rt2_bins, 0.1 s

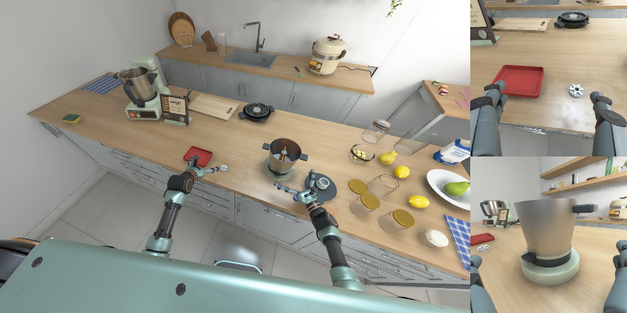R 561 -217 97, 89 46 -1, 46 -89 0, 126, tips 0 -102 126, 12 100 130, -12 100 130. L 563 229 107, 82 -8 -57, -15 -99 -7, 126, tips 0 75 145, 12 -74 147, -12 -74 147. Base. Head 8 52. Camera 127 10 764, 61 9 -79, 14 -99 0

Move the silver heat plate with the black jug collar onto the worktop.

0 136 132 128 128 127 127 0 128 128 128 128 127 128 128 127 128 128 128 128 128 128 128 0 128 128 128 128 128 128 128 128 128 128 128 128 128 128
